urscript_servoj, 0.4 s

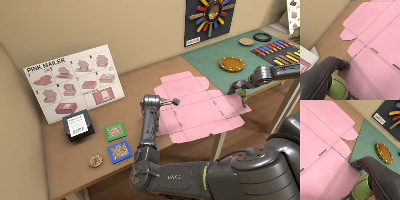R joints 63 52 -88 104 38 -62 71, 492 -228 21, -11 1 -99, 99 -8 -11, 96, tips 15 -12 123, 21 106 124, 4 111 125, -13 107 122, -28 104 102. L joints 40 34 -43 84 42 -67 13, 563 209 21, -10 4 -99, -94 31 11, 96, tips 15 12 123, 21 -107 124, 4 -110 125, -13 -107 122, -28 -104 102. Torso joints 426. Base. Camera -31 450 786, 67 -25 -70, -42 -91 -8
servoj([1.0955, 0.9030, -1.5405, 1.8176, 0.6688, -1.0815, 1.2390]) # right
rq_move(0) # right
set_thumb([0.015, -0.012, 0.123]) # right
set_index([0.021, 0.106, 0.124]) # right
set_middle([0.004, 0.111, 0.125]) # right
set_ring([-0.013, 0.107, 0.122]) # right
set_little([-0.028, 0.104, 0.102]) # right
servoj([0.7035, 0.5847, -0.7467, 1.4584, 0.7322, -1.1639, 0.2256]) # left
rq_move(0) # left
set_thumb([0.015, 0.012, 0.123]) # left
set_index([0.021, -0.107, 0.124]) # left
set_middle([0.004, -0.110, 0.125]) # left
set_ring([-0.013, -0.107, 0.122]) # left
set_little([-0.028, -0.104, 0.102]) # left
set_torso([0.426])
set_base([0.000, 0.000, 0.0000])

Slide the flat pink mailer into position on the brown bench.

servoj([1.0962, 0.9627, -1.5660, 1.8657, 0.7101, -0.9891, 1.0796]) # right
set_middle([0.004, 0.102, 0.126]) # right
servoj([0.5400, 0.7158, -0.7285, 1.7666, 0.6358, -1.2467, 0.4995]) # left
set_index([0.021, -0.106, 0.124]) # left
set_middle([0.004, -0.103, 0.126]) # left
set_base([0.000, 0.000, -0.0002])
